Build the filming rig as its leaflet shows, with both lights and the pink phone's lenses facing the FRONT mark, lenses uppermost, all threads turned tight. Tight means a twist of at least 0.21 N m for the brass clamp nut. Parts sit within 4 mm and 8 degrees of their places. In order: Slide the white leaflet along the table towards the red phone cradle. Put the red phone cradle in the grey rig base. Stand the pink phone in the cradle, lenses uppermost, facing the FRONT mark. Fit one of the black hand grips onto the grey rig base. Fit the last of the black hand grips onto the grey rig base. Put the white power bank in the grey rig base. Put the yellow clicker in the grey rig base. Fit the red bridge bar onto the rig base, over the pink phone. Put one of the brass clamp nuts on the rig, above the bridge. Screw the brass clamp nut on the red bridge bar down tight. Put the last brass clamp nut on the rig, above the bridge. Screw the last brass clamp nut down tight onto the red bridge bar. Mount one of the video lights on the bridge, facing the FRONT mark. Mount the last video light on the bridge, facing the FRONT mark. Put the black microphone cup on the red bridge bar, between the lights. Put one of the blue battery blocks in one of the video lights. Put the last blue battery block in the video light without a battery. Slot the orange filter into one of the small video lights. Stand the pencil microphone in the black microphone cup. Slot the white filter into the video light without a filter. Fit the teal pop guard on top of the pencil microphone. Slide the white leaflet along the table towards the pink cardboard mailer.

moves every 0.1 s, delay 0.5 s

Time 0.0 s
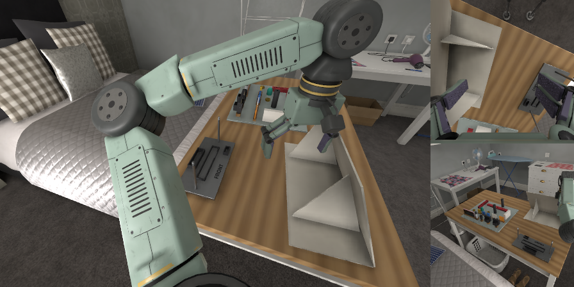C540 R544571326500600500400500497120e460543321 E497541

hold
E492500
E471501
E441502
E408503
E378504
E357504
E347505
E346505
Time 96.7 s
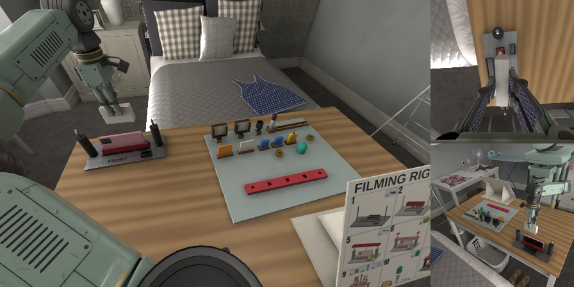C545 R418582372500600500516500401021e418544284 E488546

R499541505
R500527503
R500509501
hold
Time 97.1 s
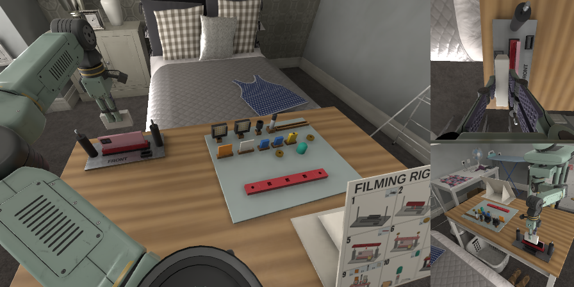C545 R411596379500600500521500402021e419551290 E488546

hold
hold
hold
R501503500
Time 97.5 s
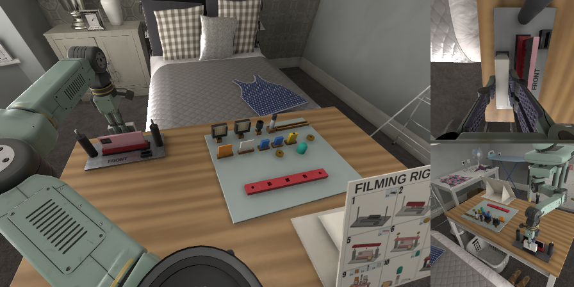C545 R410610382500600501521501402021e417559291 E488546

R501507501
R501508501
R500505500
R500502500
R500501500
hold
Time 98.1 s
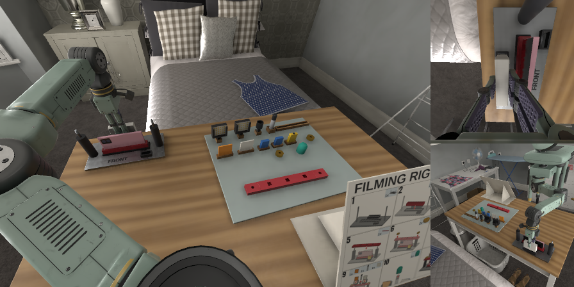C545 R410610382500600501521501402021e417559291 E488546

hold
hold
hold
R500504500
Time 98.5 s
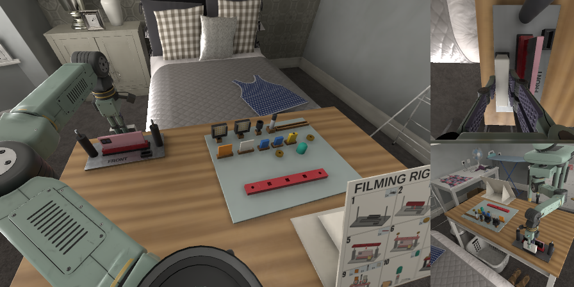C545 R411613382500600501521501402021e416560291 E488546

R500507500500500499500
R500508500
R500506500500500500510
R500503500500500500508
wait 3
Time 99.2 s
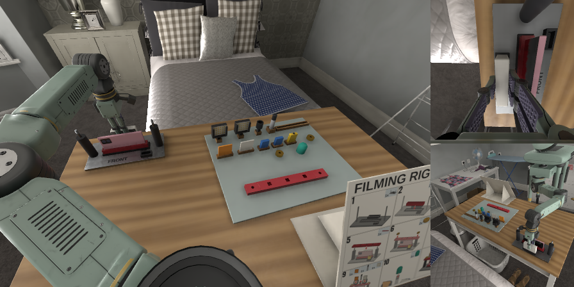C545 R411615382500600501521501402021e416561291 E488546

hold
hold
R500487500
R501472500
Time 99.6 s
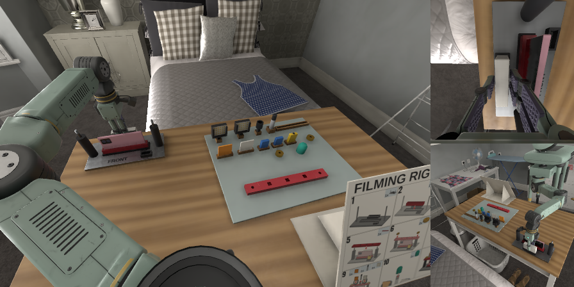C545 R410616382500600501521501402030e416562291 E488546

R506458500
R513454499
R526457500
R538463500500500500494
R546474500
R550482499
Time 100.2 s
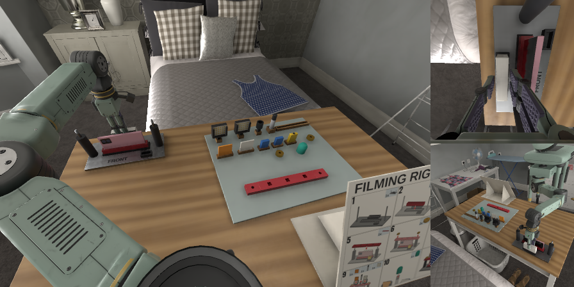C545 R411610382501600501521501402030e417559292 E488546

R553489499
R555493499
R554497500
R554499500499499500500
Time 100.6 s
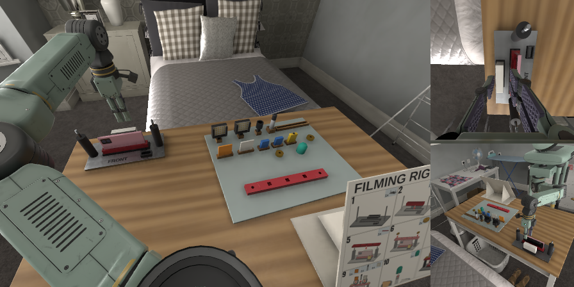C545 R418594382500600501521501402030e420550292 E488546

R556501500
R556503499e514492514
R553504499
R553505499
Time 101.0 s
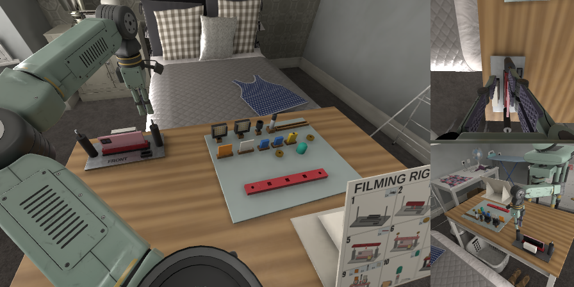C545 R443587381500600501521501402024e423546294 E488546

R555506500
R555507500
R555508499500499499500
R554508499
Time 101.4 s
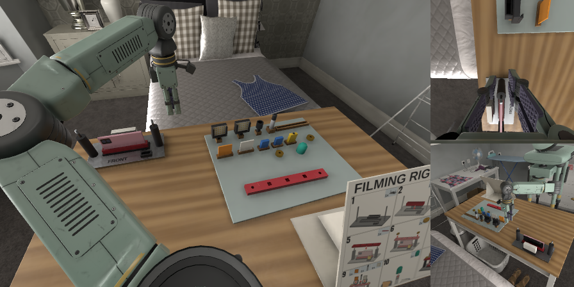C545 R466587380499600500522501402024e428543300 E488546

R554508499
R555508499
R554509500
R553509500e531513525
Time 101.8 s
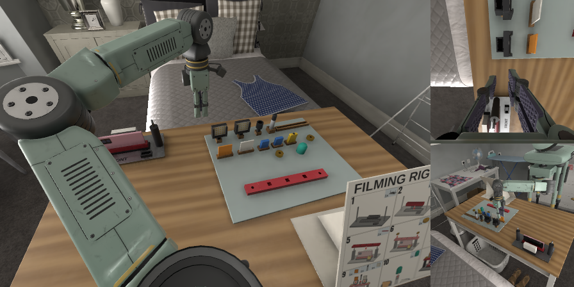C545 R489590380499600500522500402024e436542308 E488546

R554509499e533516525
R555510499500499500500e536511522
R554510499
R554510499
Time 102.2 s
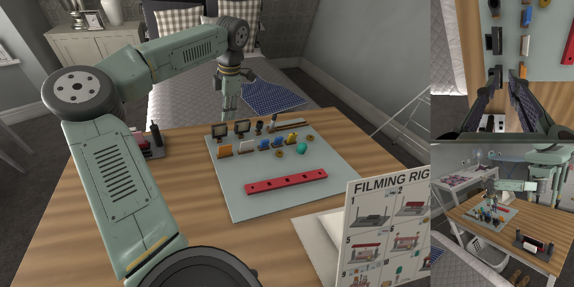C545 R509593379500600500523500403024e447542317 E488546

R552511500
R547510500
R545511499
R544512499
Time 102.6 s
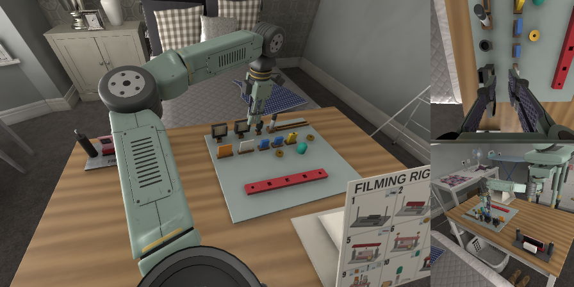C545 R535597378500600500523500403024e462546326 E488546

R541516500
R536518500
R522512499
hold
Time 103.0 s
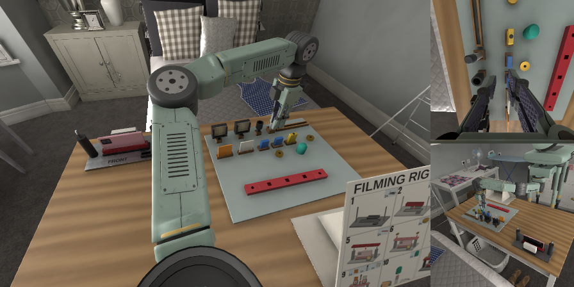C545 R557602377499600499524500403024e480549332 E488546

hold
hold
hold
hold
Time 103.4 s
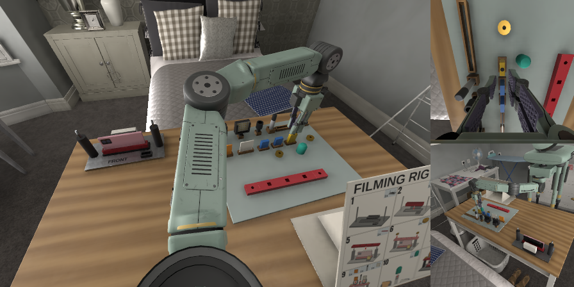C545 R573607377499600499524500403024e495553334 E488546

R499506502
R499512504
R499517503
R500517501
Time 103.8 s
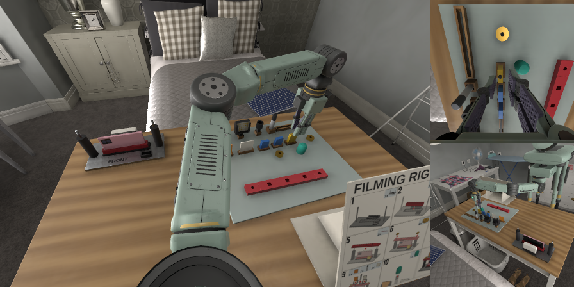C545 R576609377500600500524500403024e497554335 E488546

R500516500
R500513500
R500508500
hold
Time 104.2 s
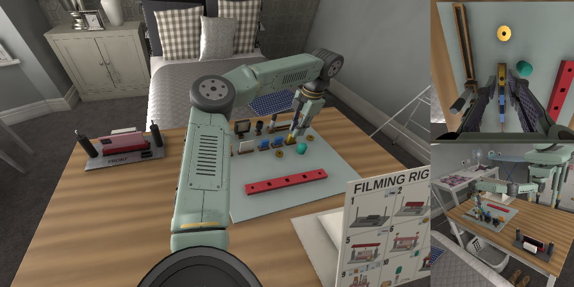C545 R576613378500600500524500403024e497555335 E488546

hold
R500500500500501500476
hold
hold
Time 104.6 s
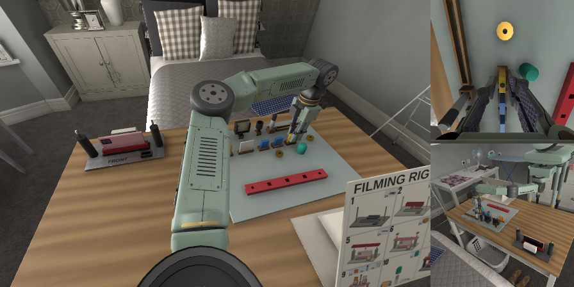C545 R576619378500600500524500403024e496558336 E488546

hold
hold
hold
hold
hold
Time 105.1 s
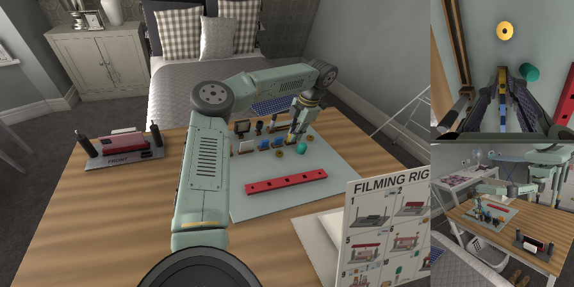C545 R576619378500600500523500403016e496558336 E488546

hold
hold
R500486500
R497470499
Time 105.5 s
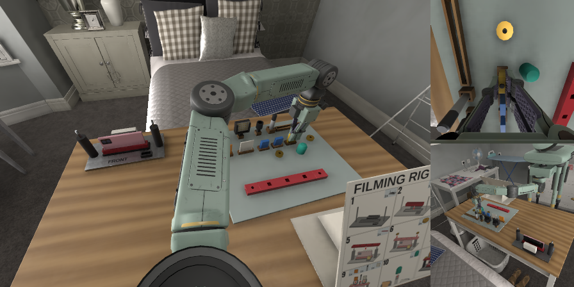C545 R576619378500600500523500403011e496558336 E488546

R487458498
R475456497
R463462496
R453472494
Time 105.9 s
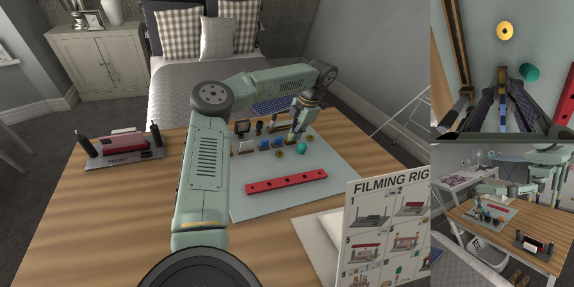C545 R576619378500600500523500403011e496558336 E488546

R447482493500500500500
R444488493
R442493493
R443496493
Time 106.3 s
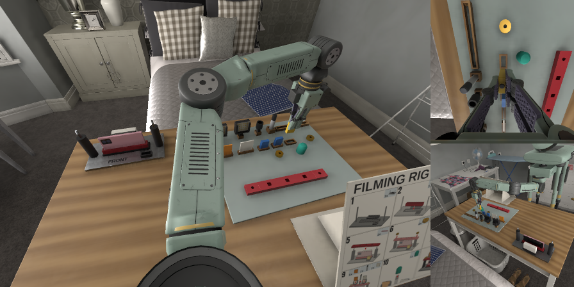C545 R569602377500600501523501403011e492551334 E488546

R443500492
R442502492
R443504493
R442504493500501501500
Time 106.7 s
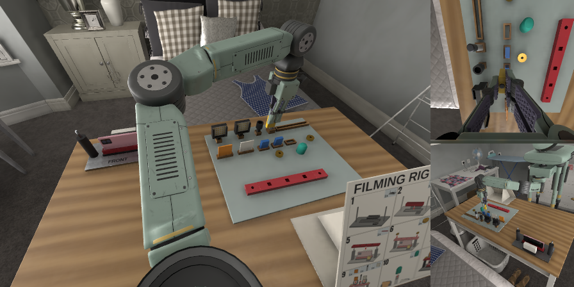C545 R546594375501600502523501403011e472545329 E488546

R442505492
R443506492
R443508493
R443508493
